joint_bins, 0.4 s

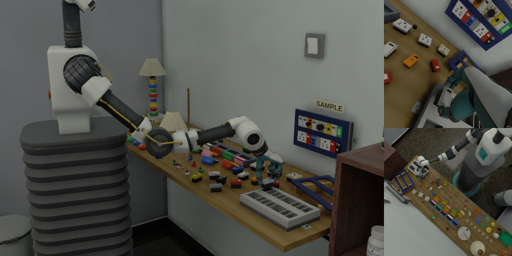R joints 40 11 62 22 -69 -22, 638 -296 78, -1 0 -100, 96 28 -1, 43, tips 15 17 124, 23 75 125, 6 75 125, -10 42 56, -22 42 51. Torso joints 437. Base. Camera -27 -1608 682, 27 93 -27, 96 -28 -1

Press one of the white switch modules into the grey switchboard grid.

129 128 124 128 131 126 76 128 128 128 128 128 128 128 128 128 127 129 127 128 128 128 128 128 128 128
